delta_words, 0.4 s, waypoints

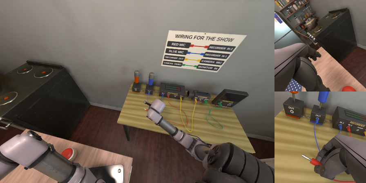R 100 693 389, -33 94 -9, 46 24 86, 9, tips 14 34 124, 21 58 125, 5 58 124, -12 43 55, -28 40 51. L -448 469 74, -4 100 9, 92 7 -40, 96, tips 15 12 123, 26 -105 124, 5 -106 125, -16 -106 122, -40 -102 103. Base. Head -46 49. Camera 780, 0 75 66, 100 0 0

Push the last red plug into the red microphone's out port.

R right 1 tipaway 0 close 9t503519493i499490496m500492496r500500500l500500500 L right 1 down 1t500500500 B551533500
